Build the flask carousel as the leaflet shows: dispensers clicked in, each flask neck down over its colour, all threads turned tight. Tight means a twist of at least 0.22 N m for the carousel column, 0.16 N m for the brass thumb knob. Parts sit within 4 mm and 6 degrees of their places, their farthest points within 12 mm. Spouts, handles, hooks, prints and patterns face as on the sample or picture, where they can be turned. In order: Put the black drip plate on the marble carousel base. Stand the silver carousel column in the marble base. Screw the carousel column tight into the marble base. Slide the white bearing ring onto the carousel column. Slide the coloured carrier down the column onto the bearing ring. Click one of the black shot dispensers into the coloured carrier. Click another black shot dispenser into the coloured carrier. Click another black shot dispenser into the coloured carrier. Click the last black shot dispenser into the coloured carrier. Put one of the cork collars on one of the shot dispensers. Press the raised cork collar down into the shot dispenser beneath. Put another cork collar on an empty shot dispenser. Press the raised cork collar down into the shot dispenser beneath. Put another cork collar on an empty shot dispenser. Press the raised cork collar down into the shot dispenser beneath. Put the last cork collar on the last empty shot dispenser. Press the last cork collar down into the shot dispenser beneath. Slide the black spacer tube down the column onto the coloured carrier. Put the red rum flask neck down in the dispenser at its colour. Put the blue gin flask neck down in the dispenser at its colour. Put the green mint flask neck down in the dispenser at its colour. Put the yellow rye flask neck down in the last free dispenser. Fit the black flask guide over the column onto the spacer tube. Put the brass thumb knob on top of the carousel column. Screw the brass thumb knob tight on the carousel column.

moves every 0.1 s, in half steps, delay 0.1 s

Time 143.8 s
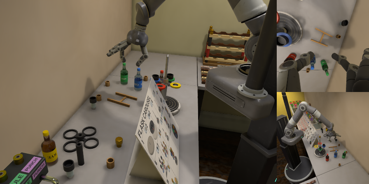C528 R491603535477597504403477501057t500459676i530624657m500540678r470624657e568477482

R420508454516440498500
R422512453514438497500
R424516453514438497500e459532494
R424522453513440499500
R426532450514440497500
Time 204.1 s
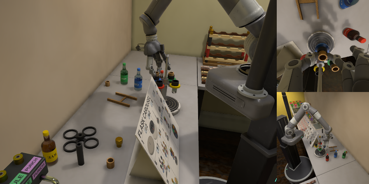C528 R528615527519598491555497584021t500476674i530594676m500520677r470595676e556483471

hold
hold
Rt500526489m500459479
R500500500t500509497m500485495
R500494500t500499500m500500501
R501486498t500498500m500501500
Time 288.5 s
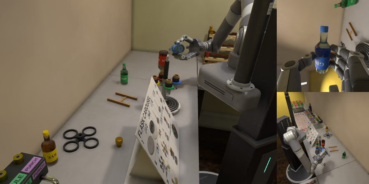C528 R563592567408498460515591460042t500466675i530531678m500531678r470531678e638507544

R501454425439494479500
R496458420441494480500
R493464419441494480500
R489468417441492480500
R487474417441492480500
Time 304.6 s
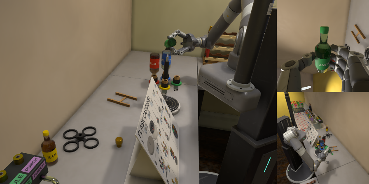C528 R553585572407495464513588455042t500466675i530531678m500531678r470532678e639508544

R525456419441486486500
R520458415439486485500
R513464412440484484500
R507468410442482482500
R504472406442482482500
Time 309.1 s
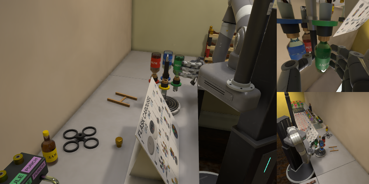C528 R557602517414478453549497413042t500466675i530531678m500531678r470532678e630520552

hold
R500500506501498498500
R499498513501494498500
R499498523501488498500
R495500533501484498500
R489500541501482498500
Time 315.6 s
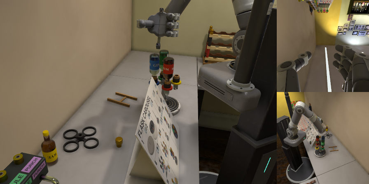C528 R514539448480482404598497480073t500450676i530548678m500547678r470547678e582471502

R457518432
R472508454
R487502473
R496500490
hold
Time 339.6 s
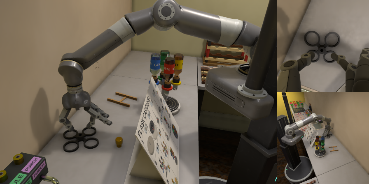C528 R441647444502600500596498529051t500462676i530622659m500537678r470625657e525531461

R498510499
R498524499
R498538499
R498542499
R498536499
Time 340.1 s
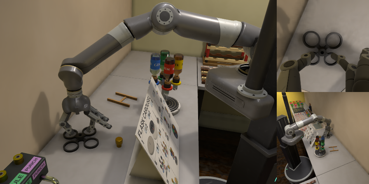C528 R440654444502600500596498529051t500462676i530622659m500537678r470625657e524537460

R500526500
R502514501
hold
hold
hold
hold
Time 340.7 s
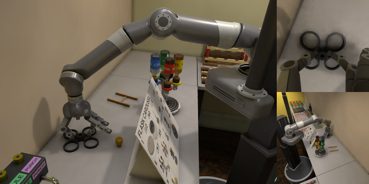C528 R440658444502600500596498529051t500462676i530622659m500537678r470625657e523539460

Rt500508500i500503498m500491500
Rt500512500m500487500
Rt500512500m500487500
Rt500512500m500487500
Rt500512500m500489500
R500500500t500504499i500499501m500492497r500499501
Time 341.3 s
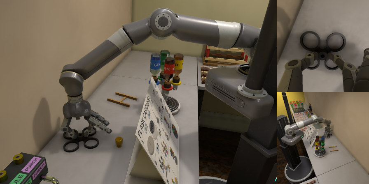C528 R440658444502600500596498529027t500473677i530624657m500524680r470625657e523539460

Rt500512495i500494505m500478490r500496503
R500502500500498500500t500520490i500493506m500465482r500492506
Rt500523490i500492506m500464482r500492506
Rt500525490i500492506m500463482r500492506
Rt500524490i500492506r500492506
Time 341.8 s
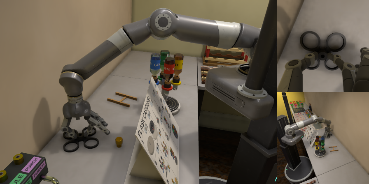C528 R440658444502600500595498530025t500474676i530617663m500523678r470617663e523539460

Ri500492505r500492505
R502492501i500492505r500492505
R502480501i500492505r500492505
R501464503i500492505r500492505
R505448504i500492504r500492504
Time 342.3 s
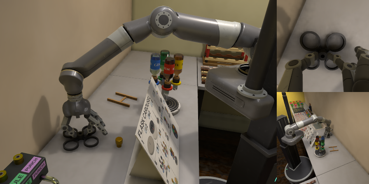C528 R440655444501600500595498530025t500474676i530605671m500523678r470605671e524538460

R513428510i500493503r500493503e516440518
R525408519i500495502r500494503e526420526
R536396528i500496502e534406527
R543396533501498498500e542406528
R547398537501494498500e550410532
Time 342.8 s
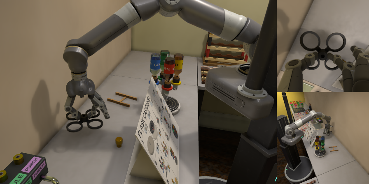C528 R448629450501600501595499531025t500474676i530595676m500523678r470595676e532513467

R552400541501488498500
R559404546499484497500
R562408548499482497500
R567414552499482497500
R572418552499482497500
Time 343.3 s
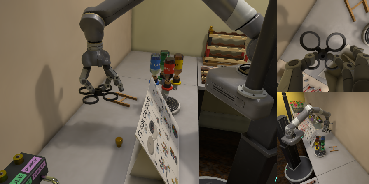C528 R462605461501600501590499543025t500474675i530594676m500523678r470595676e546494474

R575424555501482498500
R578428558501482498500e583440519
R581434560499484497500
R584440563499484497500
R587444562499482497500
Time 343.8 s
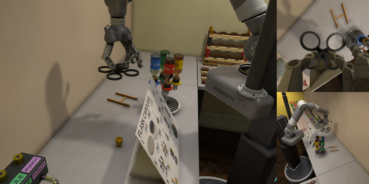C528 R483586477500600501582499557025t500474675i530594676m500523678r470595676e570475478

R590448564499482497500
R592456566499482497500
R593464567499482497500
R593470567501482498500
R595474568501484498500
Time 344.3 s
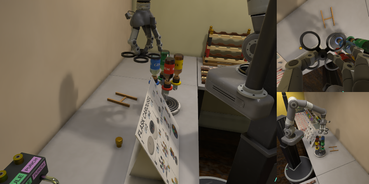C528 R511573497500600502570499572025t500474675i530594676m500523678r470595676e597462471

R595480568499488497500
R595488568499492497500
R590496566
R577502554501498498500
R554512538
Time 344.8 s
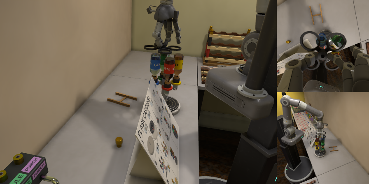C528 R534570513500600501565499576025t500474675i530594676m500523678r470595676e607459463

R528522520
R513528510
R503528503
R500520500
hold
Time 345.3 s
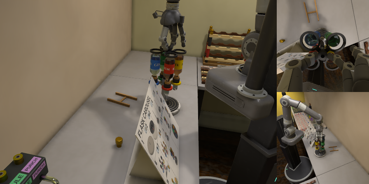C528 R540577517501600501564498577025t500474675i530594676m500523678r470595676e608459465

hold
hold
hold
R500506500501498498500
R500512500
R498516499
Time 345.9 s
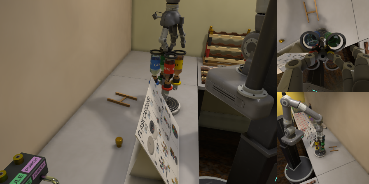C528 R540577517502600502564498577025t500474675i530594676m500523678r470595676e608459465

R500518500
R500520500
R500520500
R502522501
R502524501
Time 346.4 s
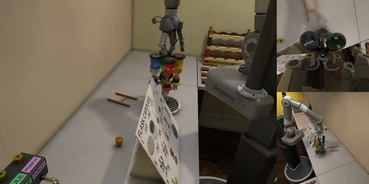C528 R540583517502600502564497577025t500474675i530594676m500523678r470595676e606460468

R500522500
R500518500
R500510500
hold
hold
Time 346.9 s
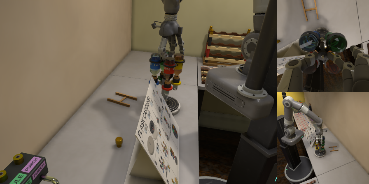C528 R540588517502600502564497577025t500474675i530594676m500523678r470595676e604460471

R500500500500494500500
R500500500500486500500
R500500500500474500500
R500500500500464500500
R502500501500454500500
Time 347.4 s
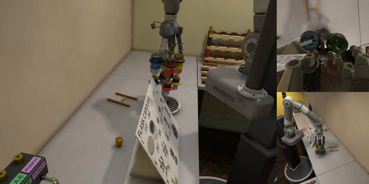C528 R540588517502600502555497584025t500474675i530594676m500523678r470595676e604460471

R502500501500446500500
R500500500500444500500
R500500500500444500500e508500506
R500500500500444500500
R502500501500444500500
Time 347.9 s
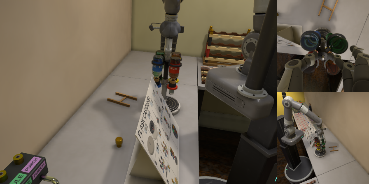C528 R540588517500600503502497600025t500474675i530594676m500523678r470595676e606460472

R500500500500444500500
R500500500500444500500
R500500500500444500500
R500500500500444500500
R500500500500444500500
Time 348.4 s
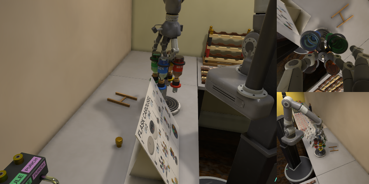C528 R540588517499600503450497587025t500474675i530594676m500523678r470595676e607460472

R500500500500442500500
R500500500500442500500
R500500500500444500500
R500500500500444500500
R501500503500446500500
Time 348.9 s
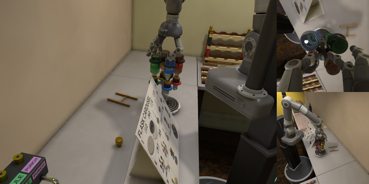C528 R540588517498600502415497553025t500474675i530594676m500523678r470595676e608460472

R500500500500452500500
R500500500500460500500
R500500500500470500500
R500500500500482500500
R500500500500492500500
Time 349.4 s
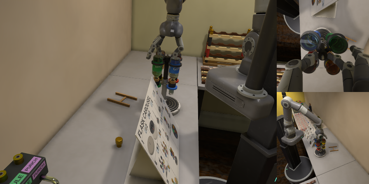C528 R540588517497600501401497513025t500474675i530594676m500523678r470595676e609460473

hold
hold
R500500500500494500500
R500500500500488500500
R500500500500488500500
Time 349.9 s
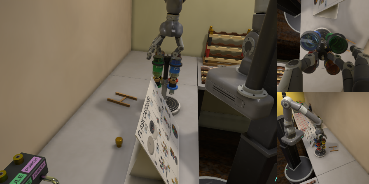C528 R540588517497600501400497507025t500474675i530594676m500523678r470595676e609460473

R500500500500488500500
hold
hold
R500500500500504500500
R500500500500508500500
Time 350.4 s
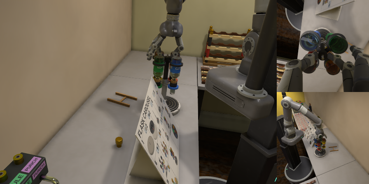C528 R540588517497600501400497501025t500474675i530594676m500523678r470595676e609460473

hold
R500500500500502500500
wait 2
Rt500512496m500480493
Rt500499500m500499500
Rt500498500m500501500
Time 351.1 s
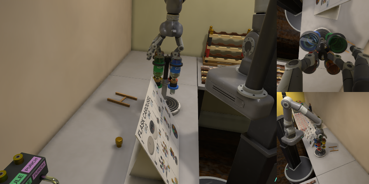C528 R540588517497600501400497504026t500474676i530594676m500523678r470595676e609460473

Rt500498500m500502500
Rt500497500m500503500
R500498500t500492500i500509496m500509500r500509496
R500486500t500488500i500519490m500512499r500517491
R500472500t500492500i500523486m500509499r500521487
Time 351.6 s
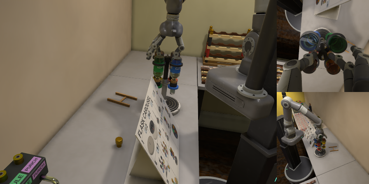C528 R540587517497600501400497504043t500465676i530603673m500532679r470603673e609460472

R498454499i500518487r500518487
R490442494i500511491m500501500
R461446479i500507494r500508493
R432460465i500505496r500505496
R410484452498502499500e479510545
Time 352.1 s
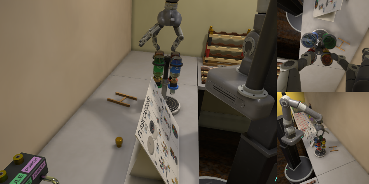C528 R534574514497600501400497504052t500461676i530622659m500537678r470622659e610459466

R400506439
R403524431500502500500
R410536426
R416546422501502503500
R425556421r500500499
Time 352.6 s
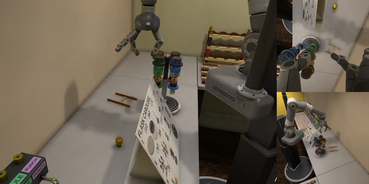C528 R508579496498600501400498506052t500461676i530625657m500537678r470624657e598464480

R432564420
R440570416498502504500r500501499
R448574416r500503497
R457578417r500503497
R463582417501502503500r500505496
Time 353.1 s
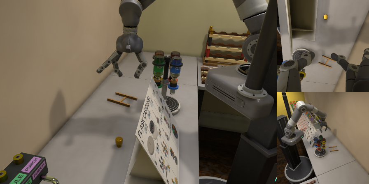C528 R490600471497600500400497508052t500461676i530625657m500537678r470621661e572476485

R469586418
R478588417
R486590418498502504500r500503497e433546479
R494594422
R498594426
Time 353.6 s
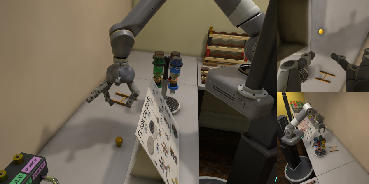C528 R484622450497600501401497510052t500461676i530625657m500537678r470623658e556487481

R504586434
R508572445
R506552464
R504532480
R502514494
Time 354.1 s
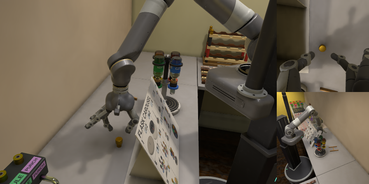C528 R484642435496600501401496510052t500461676i530625657m500537678r470622659e542498471

R503504499
hold
hold
R500510500500502500500
R498522499
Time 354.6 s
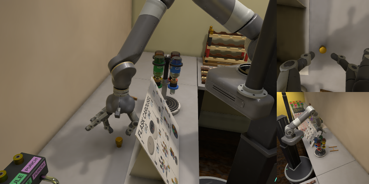C528 R485643434496600500401496511052t500461676i530625657m500537678r470622659e541499470

R498536499
R498542499
R499536497
R500526500
R501514503
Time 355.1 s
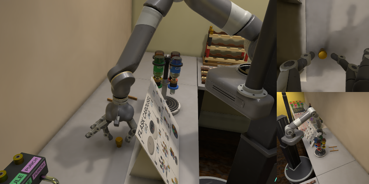C528 R484654434496600501401496511052t500461676i530625657m500537678r470622659e536506468

hold
hold
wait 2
Rt500504500m500496500r500502498
Rt500512500m500488500
Rt500512500m500488500
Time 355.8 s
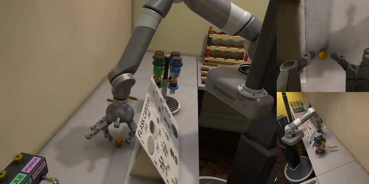C528 R484654434496600501401496511050t500462676i530625657m500536678r470622659e536506468

Rt500512500m500488500r500503497
Rt500512500m500488500
Rt500503499m500495498
Rt500511495i500496503m500482492r500501499
Rt500519491i500493506m500469485r500497502
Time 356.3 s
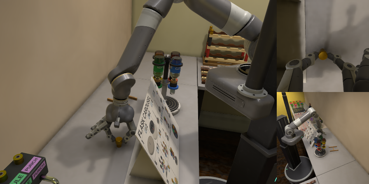C528 R484654434496600501401496511026t500474677i530625657m500524679r470621661e536506468

Rt500523490i500493506m500466484r500494505
Rt500523491i500492506m500465484r500493505
Ri500492506r500495503
Ri500492506r500496503
Ri500492505r500493504
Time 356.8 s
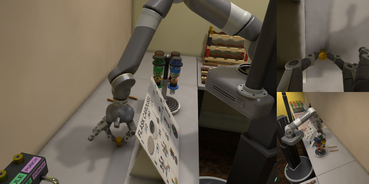C528 R484654434496600501401496511024t500475675i530614666m500522677r470611668e536506468

Ri500492505
Ri500494504r500496502
R500496500i500493504r500495502
R500486500i500495502r500494503
R500472500i500498501r500494503
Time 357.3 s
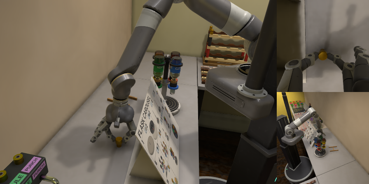C528 R484654434496600501401496511024t500475675i530602674m500522677r470602673e536505468

R500452504i500497501r500494503e522472516
R502432512e532460522
R504412528e547446528
R505398545i500497501e559438535
R508392560e568438539
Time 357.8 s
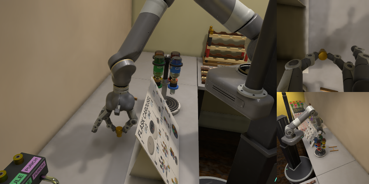C528 R484636438495600501401495511024t500475675i530597675m500522677r470595676e547492474

R511394567e571442538
R515398573501496498500
R519402575501494498500
R524406577
R529408581499496497500
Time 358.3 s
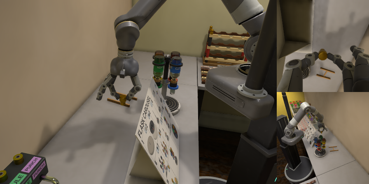C528 R488607458495600501400495508024t500475675i530595676m500522677r470595676e569477482

R534412584499494497500
R540416586
R546420586501496498500
R550424588501494498500
R558430589501494498500
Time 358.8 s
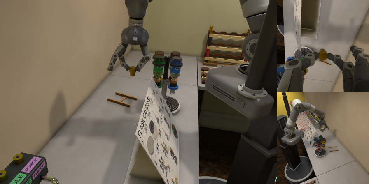C528 R499584481495600500400495504024t500475675i530595676m500522677r470595676e591466481

R565436588
R575444585498496499500
R583452582498494499500
R590464581501496498500
R594476576501498498500
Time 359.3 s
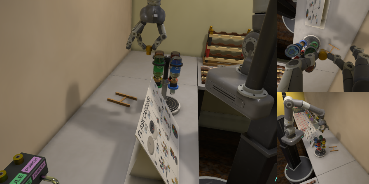C528 R517569502495600500400495499024t500475675i530595676m500522677r470595676e605460471

R589490561501498498500
R578502546
R551516528
R525526513
R508530506
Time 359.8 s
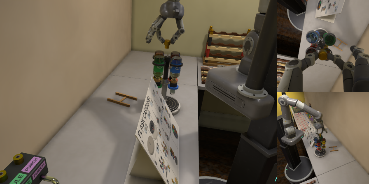C528 R539568517495600500400495497024t500475675i530595676m500522677r470595676e611458460

R501526503
R500516500
hold
hold
hold
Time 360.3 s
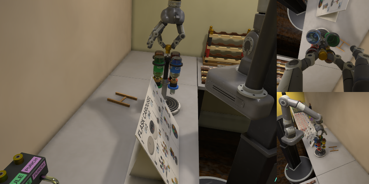C528 R540573518496600500400496497024t500475675i530595676m500522677r470595676e611458463

R503502499498500499500
R503508499496500500500
R502510501
R500508500
R500508500
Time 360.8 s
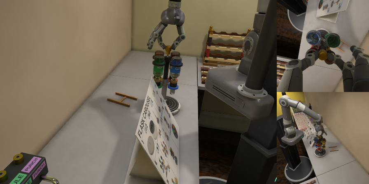C528 R540575518496600498400496498024t500475675i530595676m500522677r470595676e611458464

R500508500
R500506500
R500506500
hold
hold
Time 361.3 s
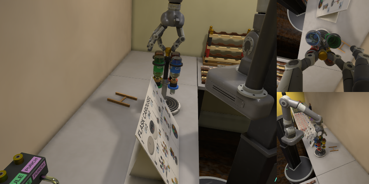C528 R540577517496600498400496498024t500475675i530595676m500522677r470595676e611458466

hold
R500500500500508500500t500526489m500461480
R500500500500518500500t500527488i500499500m500460479
R500500500500534500500
R500500500501550498500
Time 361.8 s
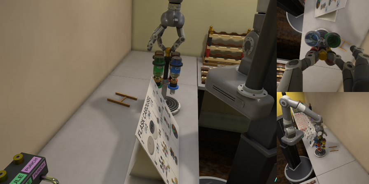C528 R540577517496600499400496508024t500475675i530594676m500522677r470595676e611458466

R500500500501568498500
R500500500499582497500
R500500500499588497500
R500500500498590499500
R500500500498592499500
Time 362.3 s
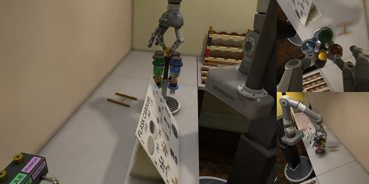C528 R540577517498600501437498578023t500475675i530594676m500522677r470595676e610458465

R500500500499592497500
R500500500499594497500
R500500500498594499500
R500500500498594499500
R500500500497598501500
